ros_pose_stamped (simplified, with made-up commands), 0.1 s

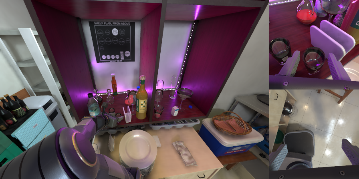R 333 -270 505, 17 0 -99, 0 -100 0, 110. L 171 525 371, 75 42 -51, 48 -88 0, 56. Base. Head 58 30. Camera 19 76 839, 47 73 -50, 84 -54 0
right_pose: {position: {x: 0.3327, y: -0.2700, z: 0.5046}, orientation: {x: 0.996, y: 0.001, z: 0.085, w: 0.002}}
right_gripper: {position: 0.1100}
left_pose: {position: {x: 0.1707, y: 0.5252, z: 0.3714}, orientation: {x: -0.842, y: -0.215, z: -0.478, w: 0.125}}
left_gripper: {position: 0.0563}
base: {forward: 0.0000, left: 0.0000, turn_left: 0.000}
head: {pan: 1.005, tilt: 0.520}

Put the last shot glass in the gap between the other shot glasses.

right_pose: {position: {x: 0.3328, y: -0.2697, z: 0.5046}, orientation: {x: 0.996, y: 0.001, z: 0.085, w: 0.002}}
left_pose: {position: {x: 0.1652, y: 0.5220, z: 0.3740}, orientation: {x: -0.843, y: -0.215, z: -0.478, w: 0.125}}
head: {pan: 1.004, tilt: 0.519}
